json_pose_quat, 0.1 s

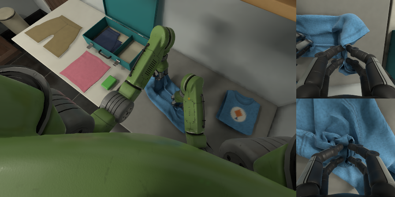R 357 -127 804, 0 0 -100, -18 98 0, 9, tips 18 -13 146, 18 12 146, -18 13 146, -18 -12 146. L 458 29 920, -1 -1 -100, 59 80 -1, 0, tips 18 7 147, 18 -9 147, -18 -9 146, -18 7 147. Base. Camera 86 10 1515, 34 7 -94, 20 -98 0
{"right": {"position": [0.357, -0.127, 0.804], "rotation": [0.000, -0.091, 0.996, 0.000], "gripper": 0.009, "thumb": [0.018, -0.013, 0.146], "index": [0.018, 0.012, 0.146], "middle": [-0.018, 0.013, 0.146], "ring": [-0.018, -0.012, 0.146]}, "left": {"position": [0.458, 0.029, 0.920], "rotation": [0.002, -0.313, -0.950, 0.006], "gripper": 0.000, "thumb": [0.018, 0.007, 0.147], "index": [0.018, -0.009, 0.147], "middle": [-0.018, -0.009, 0.146], "ring": [-0.018, 0.007, 0.147]}, "base": [0.000, 0.000, 0.000]}

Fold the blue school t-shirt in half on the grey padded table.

{"right": {"position": [0.357, -0.126, 0.804], "rotation": [0.000, -0.092, 0.996, 0.000], "index": [0.018, 0.012, 0.147], "middle": [-0.018, 0.013, 0.147], "ring": [-0.018, -0.013, 0.147]}, "left": {"position": [0.450, 0.019, 0.929], "rotation": [0.004, -0.313, -0.950, 0.003], "thumb": [0.018, -0.021, 0.130], "index": [0.018, 0.029, 0.122], "middle": [-0.018, 0.028, 0.123], "ring": [-0.018, -0.030, 0.121]}}
